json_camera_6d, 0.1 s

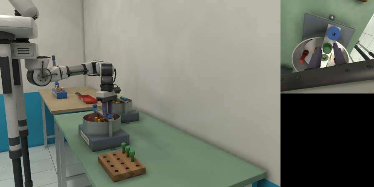R -169 104 1159, 0 99 16, -53 14 -84, 30. Base. Camera 1290, 1 -99 -17
{"arm": {"position": [-0.169, 0.104, 1.159], "rotation": [0.850, 0.090, -0.518, -0.526, 0.137, -0.839], "gripper": 0.030}, "base": [0.000, 0.000, 0.000]}

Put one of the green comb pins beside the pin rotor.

{"arm": {"position": [-0.169, 0.098, 1.158], "rotation": [0.851, 0.091, -0.518, -0.526, 0.137, -0.840], "gripper": 0.031}, "base": [0.000, 0.000, 0.000]}
